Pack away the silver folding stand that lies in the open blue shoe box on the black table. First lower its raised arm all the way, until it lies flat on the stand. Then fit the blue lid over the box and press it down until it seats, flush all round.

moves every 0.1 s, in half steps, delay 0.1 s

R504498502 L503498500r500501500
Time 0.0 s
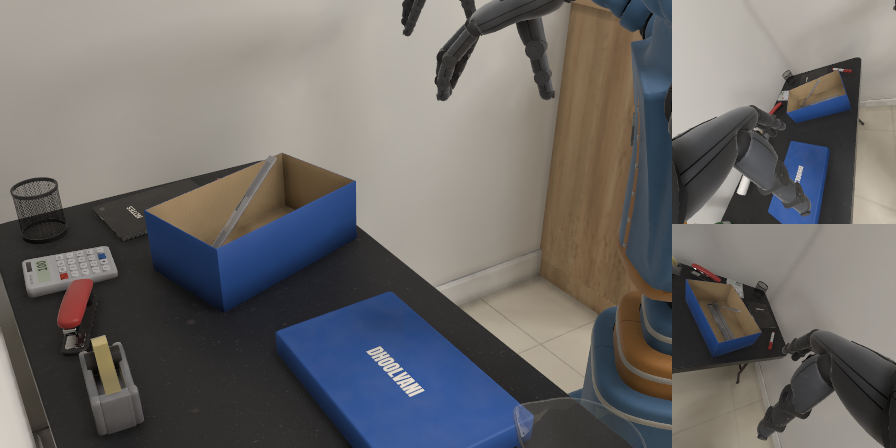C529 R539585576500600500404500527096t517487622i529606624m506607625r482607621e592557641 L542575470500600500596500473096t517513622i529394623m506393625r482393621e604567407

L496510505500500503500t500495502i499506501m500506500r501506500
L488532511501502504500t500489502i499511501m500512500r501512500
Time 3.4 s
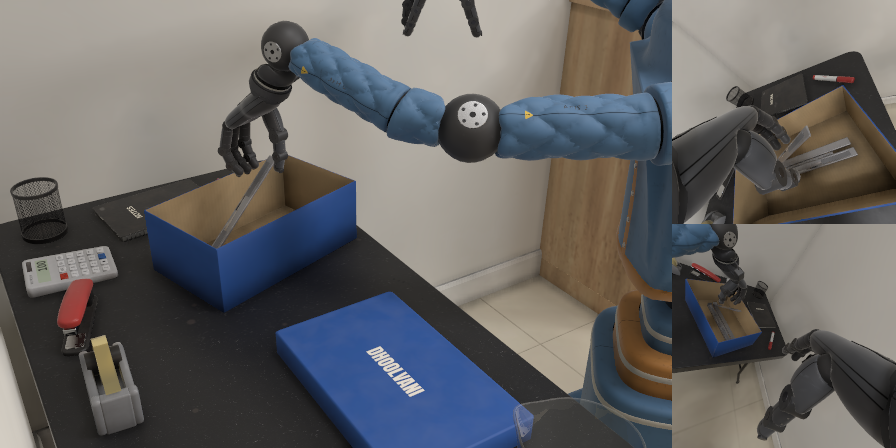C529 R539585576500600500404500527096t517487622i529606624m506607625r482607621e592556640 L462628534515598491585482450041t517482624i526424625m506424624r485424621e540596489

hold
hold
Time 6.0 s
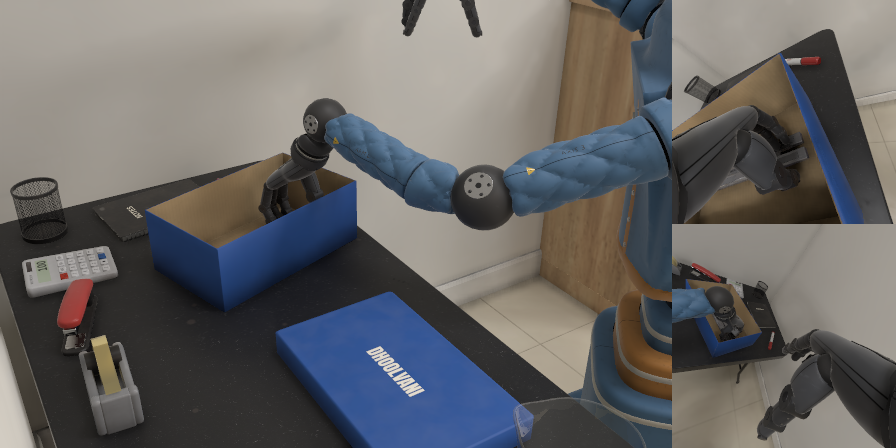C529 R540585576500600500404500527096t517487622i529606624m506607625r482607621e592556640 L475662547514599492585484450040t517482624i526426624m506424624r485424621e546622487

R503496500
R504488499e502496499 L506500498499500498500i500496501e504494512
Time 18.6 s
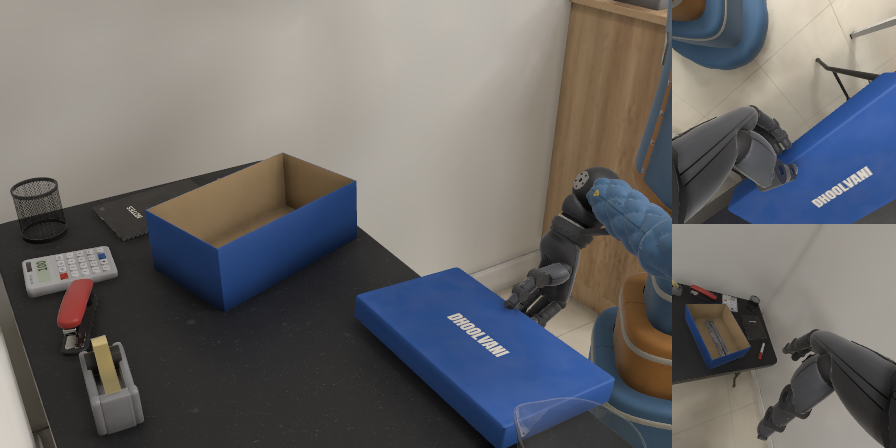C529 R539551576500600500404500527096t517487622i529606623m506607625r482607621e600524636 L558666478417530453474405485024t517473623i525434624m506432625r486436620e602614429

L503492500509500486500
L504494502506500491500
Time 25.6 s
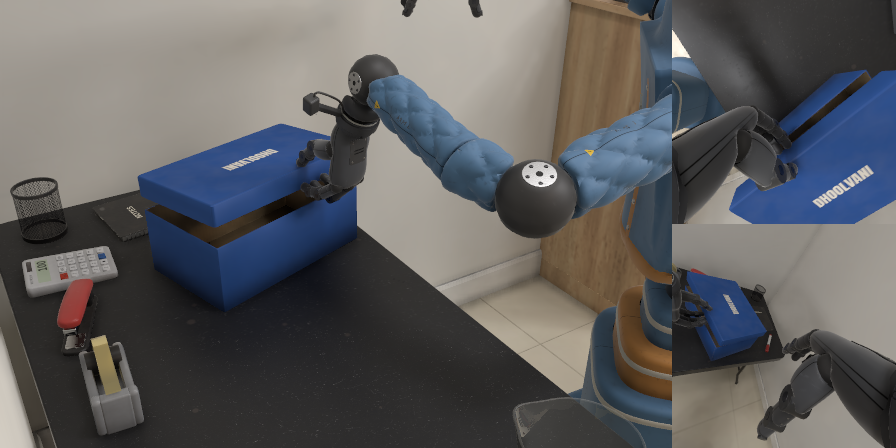C529 R539576576500600500404500527096t517487622i529606623m506607625r482607621e593550639 L481628523438544564471410533023t518473623i525434625m506432625r486438620e553602447

hold
R501500502
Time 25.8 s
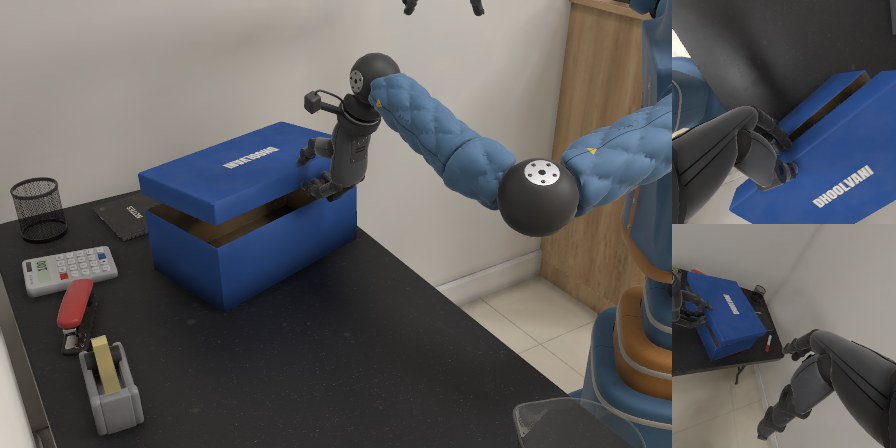C529 R540576576500600500404500527096t517487622i529606623m506607625r482607621e594549639 L481628523438544565471410534023t518473623i525434625m506432625r486438620e553602447

L503504500
L503514500498500501500
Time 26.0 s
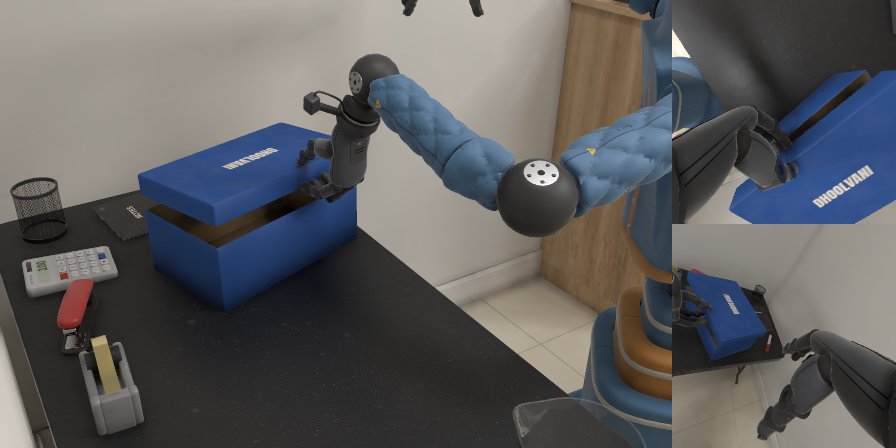C529 R539576576501600500404500527096t517487622i529606623m506607625r482607621e594549639 L481629523438544565471410534023t518473623i525434625m506432625r486438620e553602447

L502524499
L502530499500500503500
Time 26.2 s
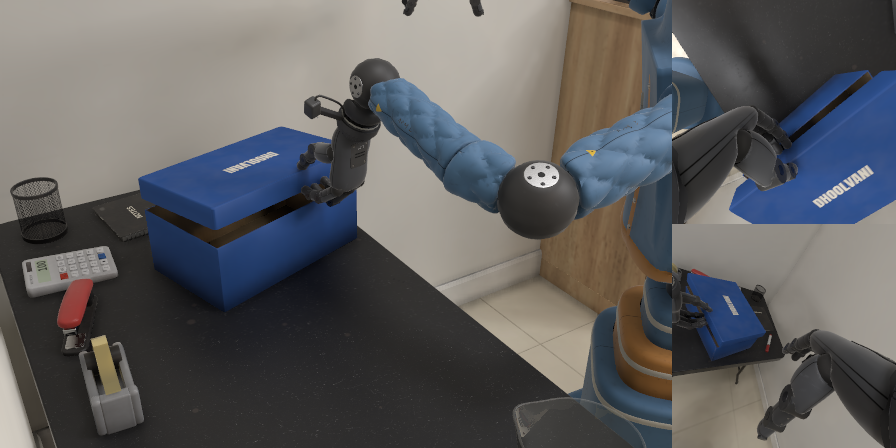C529 R540576576500600500404500527096t517487622i529606623m506607625r482607621e594549639 L481631523438544564471410534023t518473623i525434625m506432625r486438620e553602447

L500526497498500504500
L502510499
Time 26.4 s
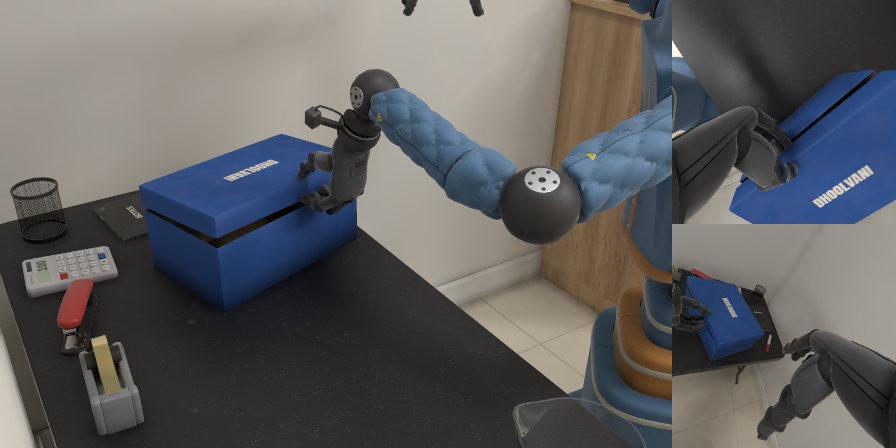C529 R539576576500600500404500527096t517487622i529606623m506607625r482607621e594549639 L481635523437544564472410534023t518473623i525434625m506432625r486438620e554604447

L504500499t502479494
L504498495
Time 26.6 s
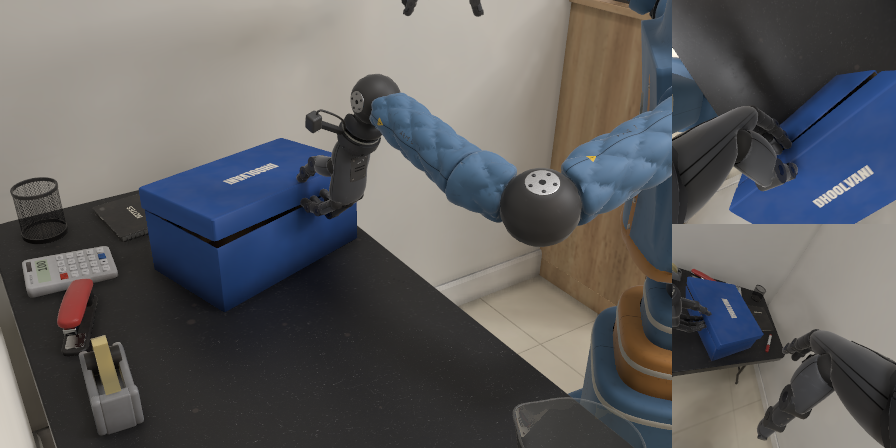C529 R539576576500600500404500527096t517487622i529606623m506607625r482607621e594549639 L481635522437544564473410535024t518473623i525434625m506432625r486438620e554605446

L503498490
L503498488
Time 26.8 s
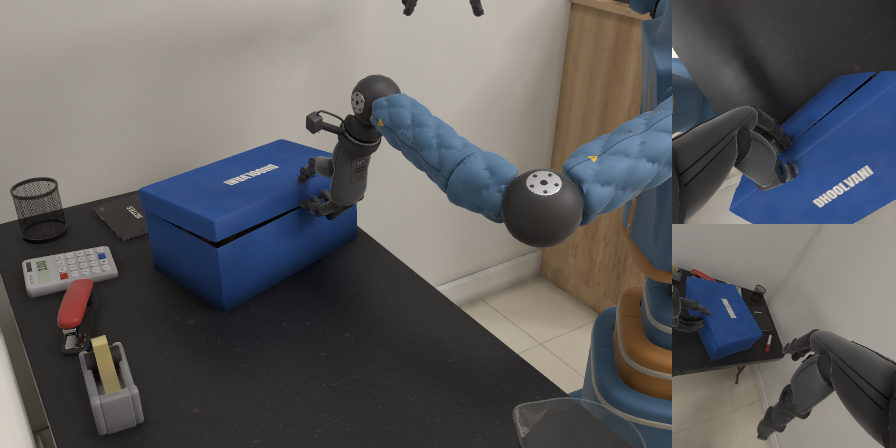C529 R539576576500600500404500527096t517487622i529606623m506607625r482607621e594549639 L481636522437544564473410535024t517474623i525434624m506432625r486438620e554605446

L503500490
L502504493503500500500
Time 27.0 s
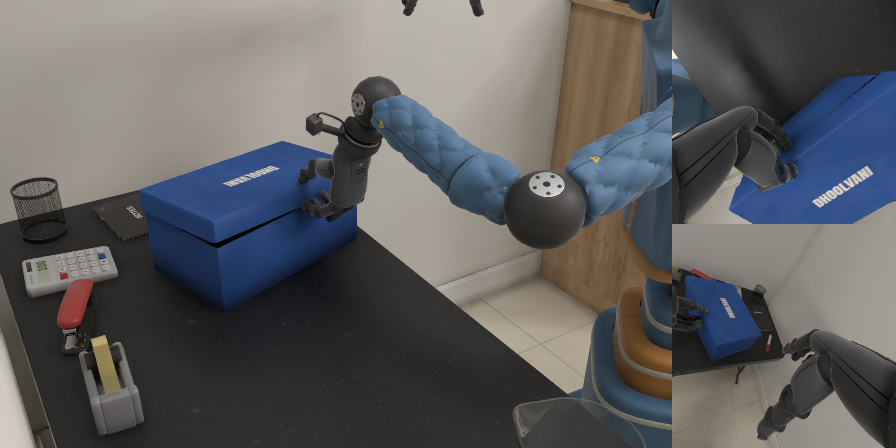C529 R539576576500600500404500527096t517487622i529606623m506607625r482607621e594549639 L481636520437544564473410535024t517474623i525434624m506432625r486438620e555605445

L502508496506500501500
L503508498507500502500
